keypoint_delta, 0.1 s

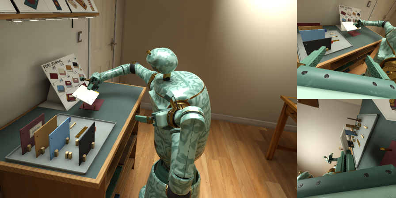R -319 506 1342, -3 4 -100, -39 92 5, 3. L 48 387 816, -63 32 71, 75 -1 66, 110. Base. Camera 632, 4 37 93, 99 -11 0

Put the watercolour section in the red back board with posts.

R497503554498521500507514502 L500500500 B500500500
